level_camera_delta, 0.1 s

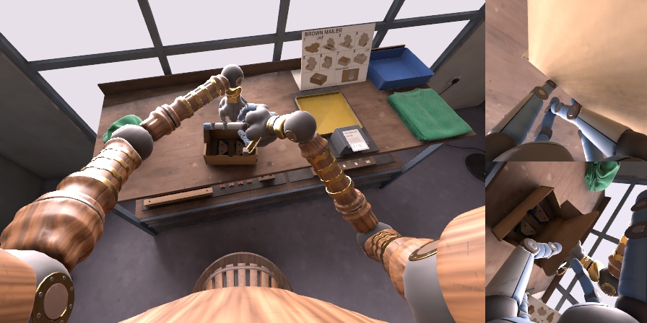R -3 598 517, -53 63 56, 0 -67 74, 32, tips 0 -26 179, 145 -1 158, 0 25 178, -146 0 157. L -38 781 663, 0 100 0, 0 0 -100, 0, tips 0 -28 160, 32 -5 190, -1 -36 190, -32 -4 190. Base. Head -2 59. Camera 862, 0 86 52, 100 0 0

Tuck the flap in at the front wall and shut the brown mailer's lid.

R500514511500500500501t500500500i501500499m500501500r500500499 L500500500t500498498i499500500m500503500r500500500 B500500500
